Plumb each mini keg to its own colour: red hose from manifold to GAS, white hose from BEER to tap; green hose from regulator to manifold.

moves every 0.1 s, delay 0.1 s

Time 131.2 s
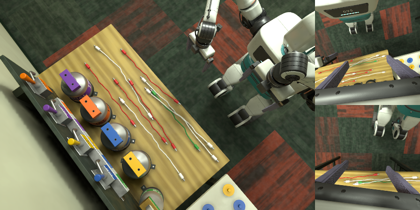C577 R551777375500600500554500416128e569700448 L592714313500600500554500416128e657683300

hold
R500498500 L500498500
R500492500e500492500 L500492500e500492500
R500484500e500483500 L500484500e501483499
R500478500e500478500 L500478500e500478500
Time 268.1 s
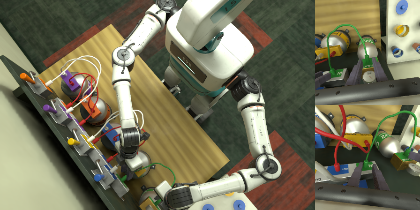C577 R471761238486586451560468427032e470712345 L507760211477595480563499422033e594707246

R520460526506493506500 L523466515
R524464526505494506500 L528472518501500498500
R529470527502496504500 L532479521501500499500
R534477529500497501500 L533485523500500501500
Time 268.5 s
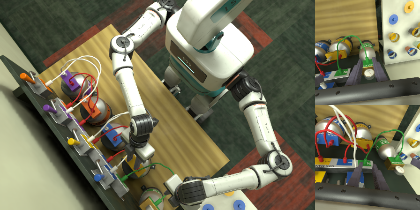C577 R480744250482588456570480431032e470700349 L518746218480596481562498422033e600702248

R538485530498500498500 L534490524
R541491529496502496540 L536494524500499502540
R542497528495503494540 L536497524500499502540
R543501527494505493540 L535499524499499502540
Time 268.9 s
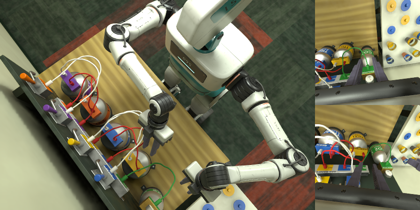C577 R500738265485585450568473432040e465691358 L535742230477595480563499422033e619707251

R541504524494505492539e496498504 L531499522499499502540
R536505521495505493500 L527499518500499502537
R526504516497504495500 L519500512
R516503510498502497500 L512501508
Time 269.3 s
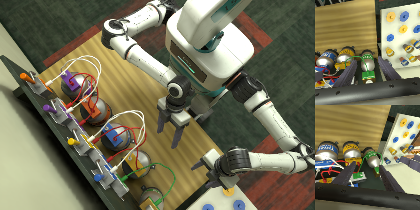C577 R515740274488582444559461430079e465690359 L547741238474594478564500423073e630714255

R508501504499500498500 L505500504500499500500
hold
hold
hold
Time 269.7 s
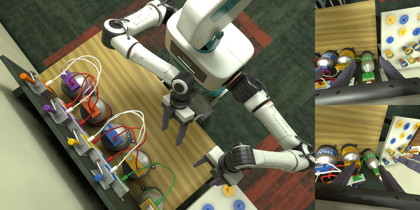C577 R517740275489582444559459430079e464690359 L548741239474594478565500424080e631714256

hold
hold
hold
hold
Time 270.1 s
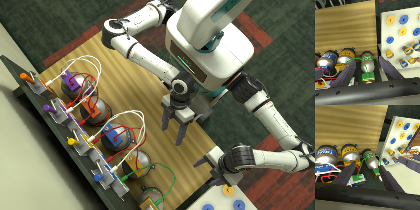C577 R517740275490582444559459430079e464690359 L548741239474594478565500424080e631714255

hold
hold
hold
hold
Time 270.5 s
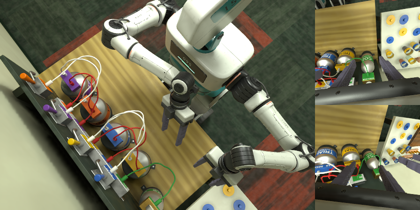C577 R517740275490582444559459430079e464690359 L548741239474594478565500424080e631714255

hold
hold
hold
hold
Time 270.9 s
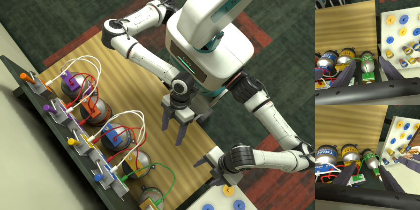C577 R517740275490582444559459430079e464690359 L548741239474594478565500424080e631714255

hold
hold
hold
hold
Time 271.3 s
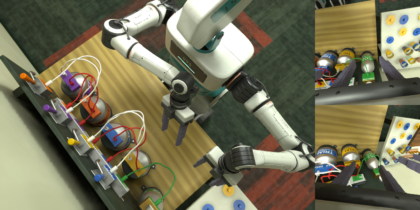C577 R517740275490582444559459430079e464690359 L548741239474594478565500424080e631714255

done
